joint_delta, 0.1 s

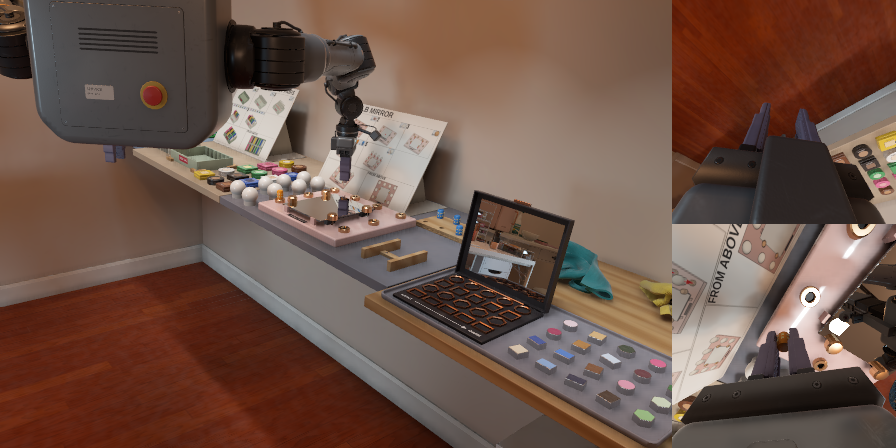R joints 90 27 -116 43 -71 19 24, 634 -367 85, 0 0 -100, -100 9 0, 17. L joints 111 43 -127 105 -65 10 -128, 480 270 141, 0 0 -100, 99 -12 0, 38. Torso joints 496. Base. Camera -1100 -422 543, 94 4 -33, 6 -100 5

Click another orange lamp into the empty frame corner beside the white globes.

R483419447399518564500483 L499500500500501499500500 B500500500
